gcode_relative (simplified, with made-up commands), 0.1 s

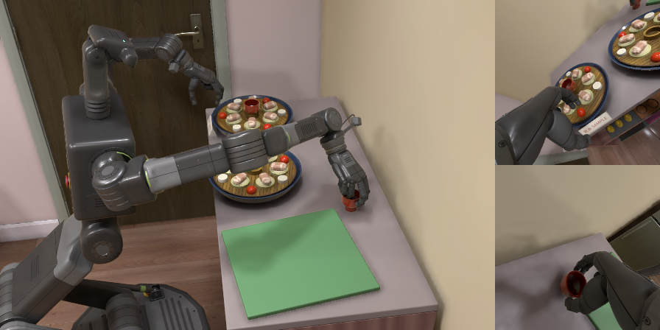R 671 -273 49, 0 0 -100, 29 -96 0, 54, tips 15 12 125, 24 81 126, 6 80 125, -10 40 66, -21 39 59. L 401 296 118, -1 0 -100, -97 26 0, 62, tips 15 -8 124, 24 -85 126, 6 -86 126, -10 -40 66, -22 -39 60. Base. Camera 54 -1394 1063, 22 78 -58, 95 -31 -5

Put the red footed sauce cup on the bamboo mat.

T1 G91 G1 X0.0 Y0.0 Z0.0 A0.0 B0.0 C0.0 S45.3
T1 M100 (thumb) 0.5 5.8 -0.5
T1 M100 (index) 0.1 -2.7 -0.5
T1 M100 (middle) 0.0 -3.1 -0.4
T1 M100 (ring) 0.1 -0.1 -1.7
T1 M100 (little) 0.6 -0.1 -1.7
T2 G91 G1 X0.0 Y0.0 Z0.0 A0.0 B0.0 C0.0 S62.4
